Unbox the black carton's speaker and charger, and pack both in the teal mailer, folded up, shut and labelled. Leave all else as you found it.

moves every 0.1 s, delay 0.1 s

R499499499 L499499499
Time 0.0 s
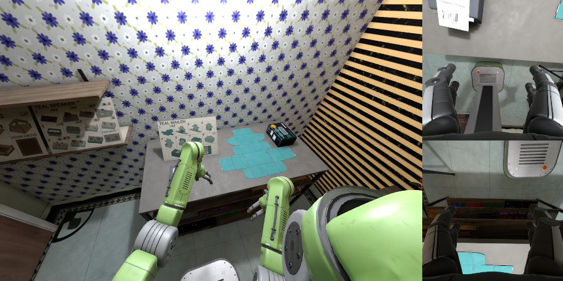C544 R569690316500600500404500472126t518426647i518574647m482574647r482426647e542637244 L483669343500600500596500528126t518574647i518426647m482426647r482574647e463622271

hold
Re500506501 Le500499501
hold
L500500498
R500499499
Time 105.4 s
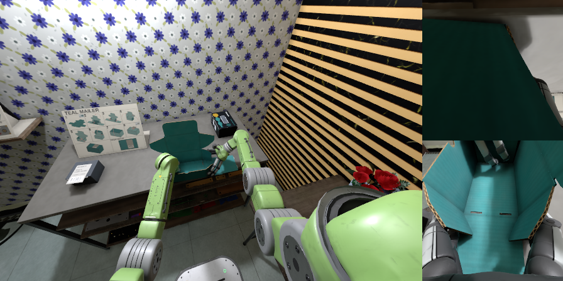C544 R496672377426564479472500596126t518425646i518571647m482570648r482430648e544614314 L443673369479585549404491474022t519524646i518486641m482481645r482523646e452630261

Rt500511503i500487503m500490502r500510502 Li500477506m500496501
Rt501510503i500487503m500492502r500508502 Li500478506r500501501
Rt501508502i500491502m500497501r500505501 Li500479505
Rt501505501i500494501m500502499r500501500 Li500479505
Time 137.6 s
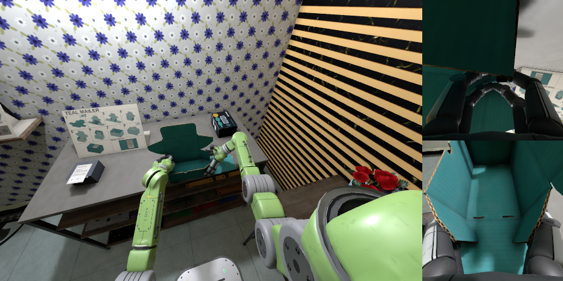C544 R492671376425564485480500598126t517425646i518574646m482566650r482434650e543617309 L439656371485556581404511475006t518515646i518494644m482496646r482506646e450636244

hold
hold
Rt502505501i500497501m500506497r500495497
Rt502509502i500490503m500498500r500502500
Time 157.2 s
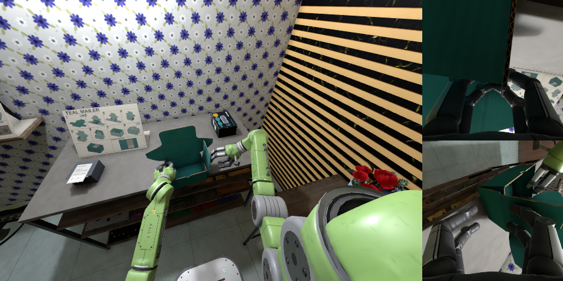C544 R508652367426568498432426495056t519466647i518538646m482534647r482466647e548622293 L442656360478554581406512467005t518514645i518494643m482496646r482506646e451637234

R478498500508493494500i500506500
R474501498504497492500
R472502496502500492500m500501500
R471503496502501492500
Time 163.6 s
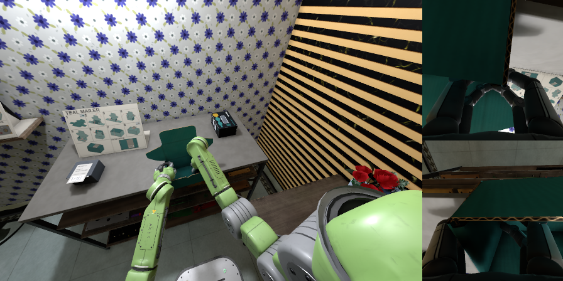C544 R488671368502597522404508472036t518473646i518525646m482521647r482475646e526626290 L442656360478554581406512467005t518514645i518493643m482496646r482506646e451637234

R504502502t500523491i500468486m500470485r500533486
R504501503t500522491i500469485m500468483r500533484
R503500503499500503500t500518493i500475488m500473486r500529486
R500498502498500506500t500516494i500483492m500483493r500527487
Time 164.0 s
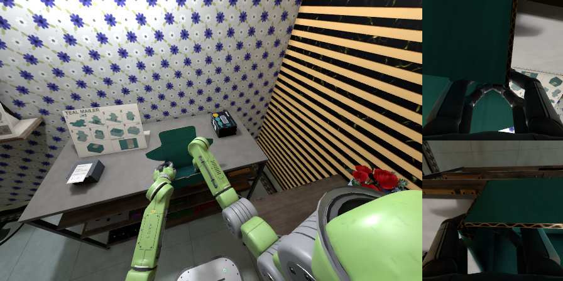C544 R490672368502597522404508472004t518486642i518506639m482506640r482487643e526626289 L442656360478554581406511467005t518514645i518494643m482496646r482506646e451637234

R501498502497500508500t500516494
R502498502497500509500i500482491m500482492
R502499502497500509500i500480489m500480490r500525487
R502499503498500509500i500478487m500478488
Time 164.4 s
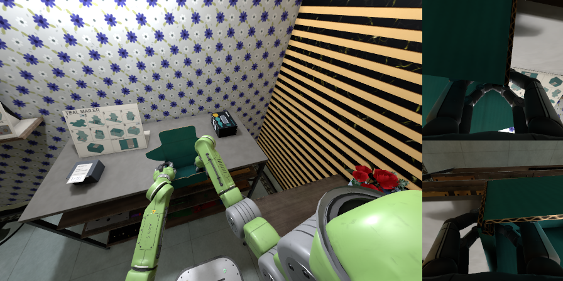C544 R491671369491598519404496472004t518487643i518507641m482509643r482489643e529627290 L442656360478554581406512467005t518514645i518494643m482496646r482506646e451637234

R503499503497500509500
R503499502497500509500r500523488
R504500502497500509500
R505500503497500509500i500477485m500476487r500522489
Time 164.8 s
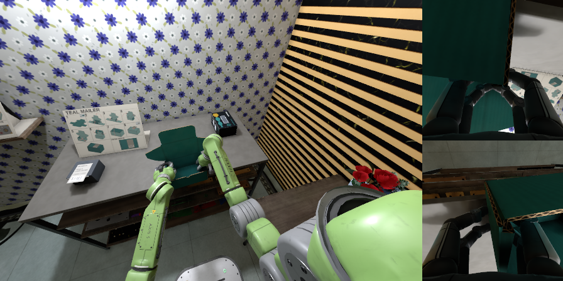C544 R492671369478596515405483472004t518488643i518508642m482510644r482490643e532627290 L442656360478554581406512467005t518514645i518493643m482496646r482506646e451637234

R504500502498501506500
Rt500513494i500475483m500474486r500520489
hold
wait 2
R502501502501500498500t500512495m500475486r500518491
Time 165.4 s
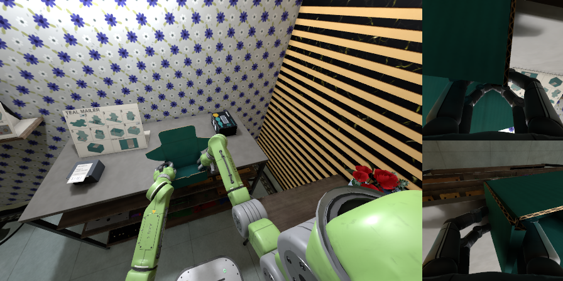C544 R492671369472595513407476473004t518488643i518508642m482511645r482491643e534627290 L442656360478554581406512467005t518514645i518493643m482496646r482506646e451637234

R502504502503500494500t500511495i500476483m500476487r500516492
R502506501505501491500t500510496i500476484m500477488r500515493
R502508501505501490500i500477484m500478488
R503509501505501489500t501509496m500479489
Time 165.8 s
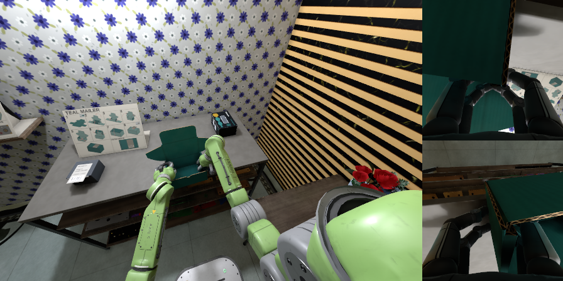C544 R492672369478596517405483472004t518488643i518508642m482510644r482491644e533628289 L442656360478554581406512467005t518514645i518493643m482496646r482506646e451637234

R504512501505501489500t501509497m500480490
R505514502503500491500
R506517502501500495500t500510495i500485494m500480489r500518490
R507519502
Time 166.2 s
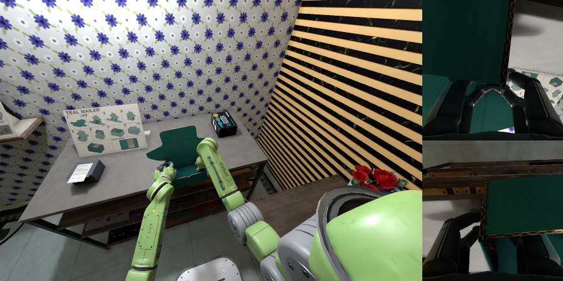C544 R492672370491596525404498472003t519488643i518508640m482509643r482490644e531629288 L443656360479554582406512467005t518514645i518493643m482496646r482506646e452637235

R508521503 L500522499
R507523503
R507524503
R507524502
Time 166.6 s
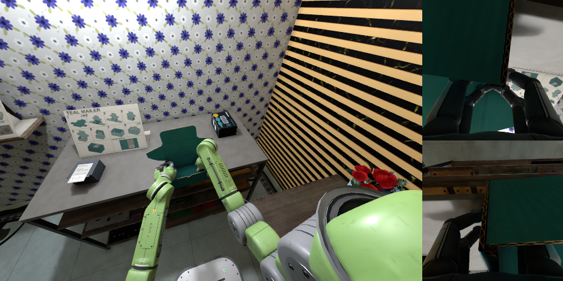C544 R492673371491596526404499472003t519490641i518510641m482511642r482492642e531629288 L443656361479554582406512467005t518514645i518493643m482496646r482506646e452637236

R508525502 L499523499
R508525502t500507498m500479491r500515494
R508524502
R508525502
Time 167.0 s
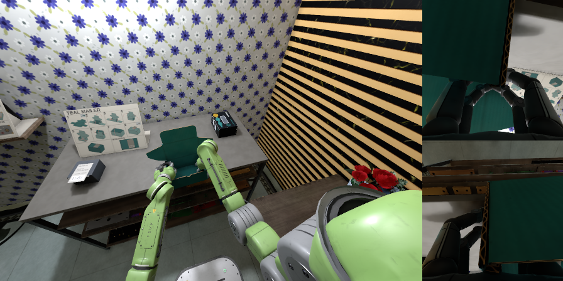C544 R492675371490596527404498472004t519491642i518510641m482512643r482493641e531630288 L443656361479554582406512467005t518514645i518493643m482495646r482506646e452637236

hold
hold
R508519502i500484494m500480492r500514494 L500517499
R507513501t500506498i500485495m500481493r500513495 L500512499
R507508501t500505498i500486495m500482493r500512495 L500506499
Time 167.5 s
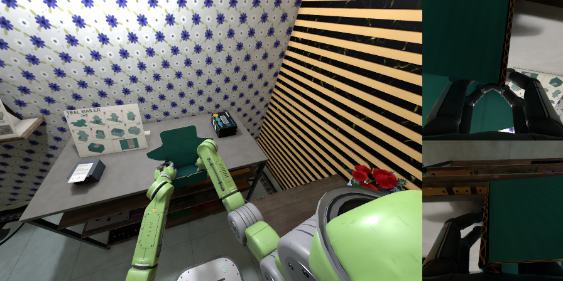C544 R492675371490596526404498472004t519490642i518510641m482512643r482492641e531630289 L443656361479554581406512467005t518514645i518493643m482495646r482506646e452637236

R504503500i500486495m500483493r500511496 L498501500
R494502500499501498500t500505498i500486495m500483493 L487500501
R482502501t500505498i500487496 L475499502498500500500
R473502501r500511495 L467500502499501500500
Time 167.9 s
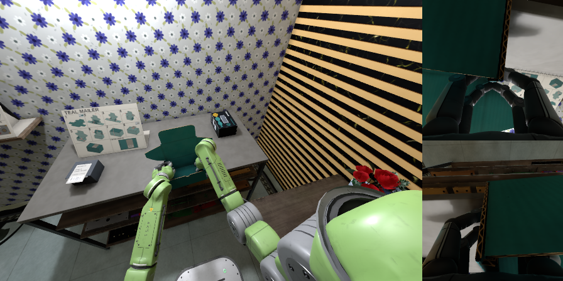C544 R491673369492596525404499472004t518490643i518510642m482512643r482492642e530629286 L441655359479557580406511467005t518513645i518492644m482495646r482505646e451636234

R470503500499501499500i500488495m500484494 L463500502
R469503500500502499500 L463500502t501490495i500516492
R471503500 L464500502499500501500
R471503500500501499500i500489495 L464500503499501501500
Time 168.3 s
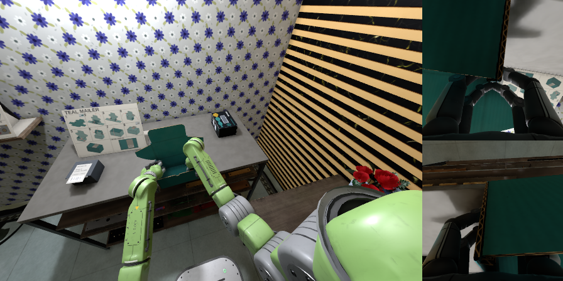C544 R477673370493597525403499474005t518489643i518510643m482512644r482492642e524626290 L427655361481557580406512469005t518513645i518492644m482495646r482505646e450636236

R471503501 L464500503
R470503501500502499500 L464500502
R470503500t500505497m500485493 L463500502500500500500
R471503500 L464500502500501500500
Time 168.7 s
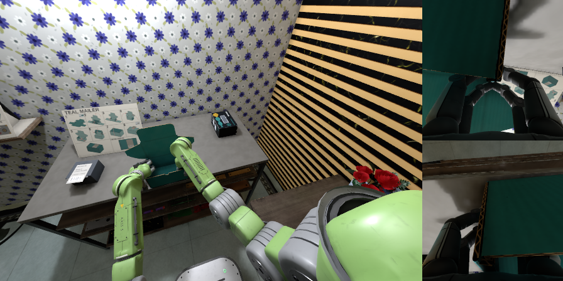C544 R463673371493597525403500476005t518489643i518510643m482512644r482492642e516622294 L413655362482557580405511470005t519513645i518492644m482495647r482505646e448636239

R474503501500501499500 L468500502
R485505500 L479502501t500490495i501517491
R497506499t500504498i500492497m500489495r500508496 L490503500t500493497i500513494m500519491r500483492
Rt500501499i500497499m500496499r500503499 Lt500497499i500505498m500507497r500494497
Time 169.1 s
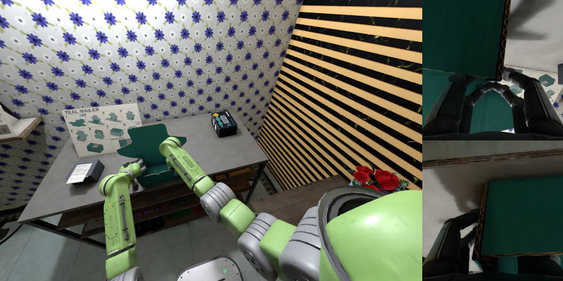C544 R453674371494597525403500477005t518489643i518510642m482511644r482491642e509617297 L403655363483557581405512472005t519513645i518492644m482495647r482505646e445635243

Rt500499500i500501500m500501500r500499500 Lt500501500i500499500m500499500r500501500
Ri500501500m500501500 L498503499t500501500i500499500r500501500
Rt500498500i500501500m500501500r500498500 Lt500502500i500499500m500498500r500501500
Rt500497500i500501500m500501500r500497500 Lt500503500i500499499m500498500r500502499
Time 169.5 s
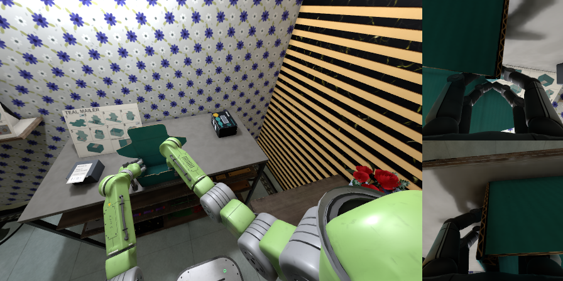C544 R454674371494596526403500477008t518488643i518512643m482514644r482490642e509617298 L403655363483557580405512471009t519514645i518489645m482493647r482507647e444635244

Rt500493501i500507501m500506500r500492501 Lt500506501i500495500m500493500r500507500
Rt500486503i500516504m500515502r500484503 Lt500513501i500487501m500480500r500517500
Rt500487503i500521504m500516502r500484503 Lt500517501i500479501m500472499r500521500
Rt500490502i500524505m500511502r500488503 Lt500512500i500485501m500476498
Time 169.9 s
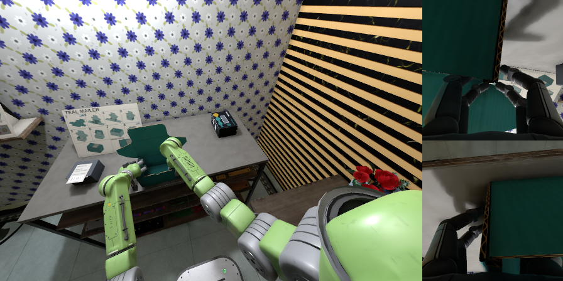C544 R454674371494597525403500477021t518478645i518515642m482523645r482480644e509617298 L403656363483557580405511471026t519523646i518481646m482482647r482517647e444635244

Rt500494502i500524505m500504501r500493502 Lt500505500i500493500m500490499
R500504498500500500500t500496501i500523505 Lt500499500i500499500m500500501r500504500
R500505498t500498500i500522504 Lm500504501
Ri500520504r500499500
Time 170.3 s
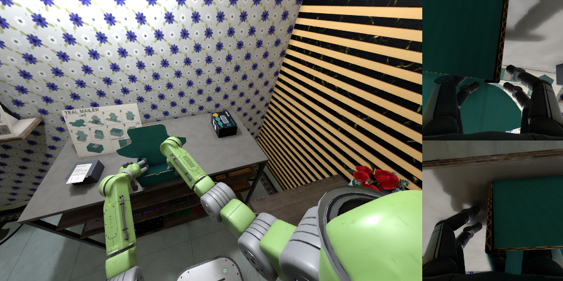C544 R454674372493597525403499477042t518470647i518528645m482530647r482471647e509617298 L402656363482557580405511471045t519531646i518470646m482467646r482530646e444635244

Ri500517503
Ri500513503
R502504498i500509502 L501498499
R502487498i500505502 L502486496
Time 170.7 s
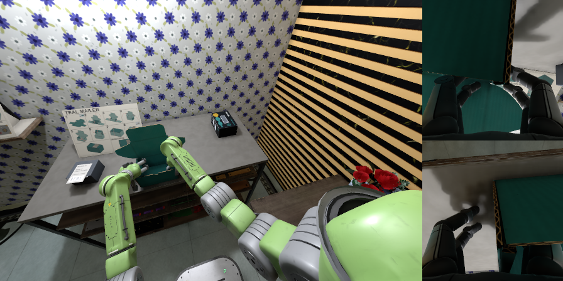C544 R454673372492597525403498477055t518470646i518541647m482530647r482470647e509617298 L402656363482557580405511471044t519530646i518470646m482469646r482530646e444635244

R501467498i500500501 L504474491499500500500t500504500i500497500m500497500r500504500
R500451499i500491500 L506468484498498496500t500509500i500491500m500491500r500509500
R502449497t500494500i500494498m500507500r500493500 L510469477495496492500t500510500i500490500m500491500r500510500
R504451494t500488500i500501498m500512500r500488500 L516473472492493487500
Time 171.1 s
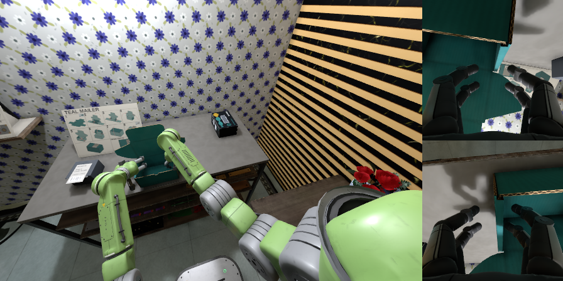C544 R454659371494597525403500477054t518469646i518540649m482530647r482470647e509613297 L405646358483560578406514469054t519535646i518465646m482465646r482535646e445633242

R508455491t500484500i500510498m500517500r500483500 L522478470490491483500
R520464482t500482500i500515499m500519500r500481500 L528485471490491481500
R533473474499499500500t500482501i500517500m500519500r500481500 L532490472489491481500
R544484473t500481500i500518500m500519499r500481499 L536494473489491481500
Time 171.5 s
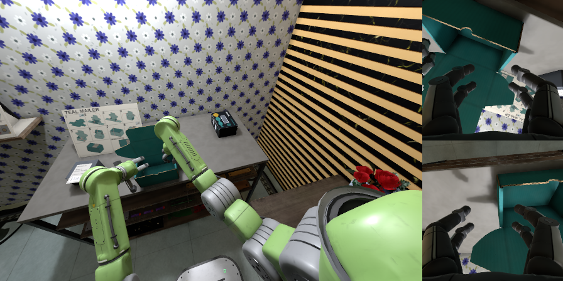C544 R460642366494596526403500477082t518451646i518549647m482549647r482452647e510608296 L414639346490573568416531455064t519540646i518460646m482461646r482540646e447628239

R550491477499499499500t500482500i500519500m500519500r500481500 L538496474489490480500
R553496481499499499500t500485500i500519499m500519499r500481499 L538498475488490480500
R554499484t500485497i500518496m500518496r500482496e530513480 L537499475488491480500
R554500485499499499500t500486494i500517492m500517492r500483492 L537499475489491480500e503491493
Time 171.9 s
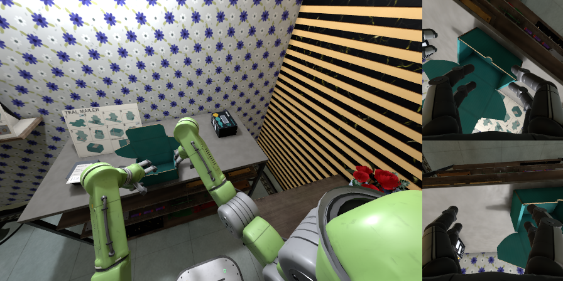C544 R480638357493596525403499475126t518428647i518573646m482573647r482427646e523611286 L429637335503583555434543438064t519540646i518460646m482461646r482540646e448622236

R554500485t500481488i500518488m500517488r500482488 L537499475489491480500e502499495
R554500485499499499500t500483488i500515490m500515490r500485490 L537499475489491481500e502502496
R554500484i500510493 L537499475488491481500e502501494
R554500484500499499500t500496497 L537499475488491480500e502499491
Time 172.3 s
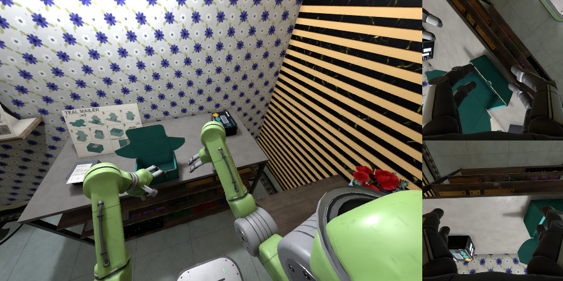C544 R502637351492597525404499473126t518408635i518591636m482591636r482409636e535616277 L445637324520588544456548424065t519540646i518460646m482461646r482540646e450620233

R550500485 L537499474489491480500e503498487
R533500490t500501500 L537500474489491480500e503501485
L534500476489491481500
R502501499 L521500485493494487500
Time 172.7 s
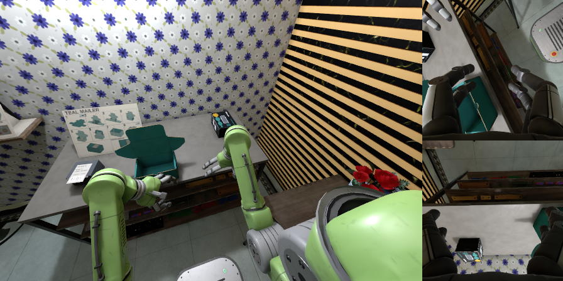C544 R518637346492596525404500472126t518406633i518594634m482594634r482406634e542618269 L460636314538586535480544413065t519540646i518460646m482461646r482540646e451620228

R500501499499500500500 L508500494
Le498507505
L501500499
Le498505505
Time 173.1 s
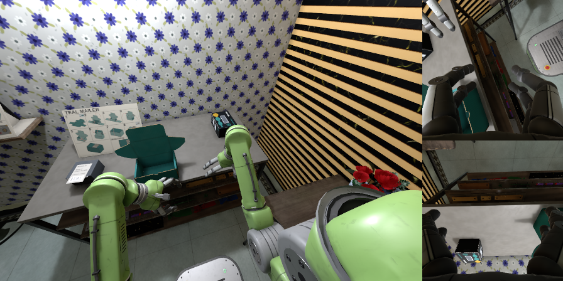C544 R518637346492597524404500472126t518406633i518594634m482594634r482406634e542618268 L464636311544584533487542410065t519540646i518460646m482461646r482540646e452620225

hold
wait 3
R501499499
R501498498 L501500499
R501498497
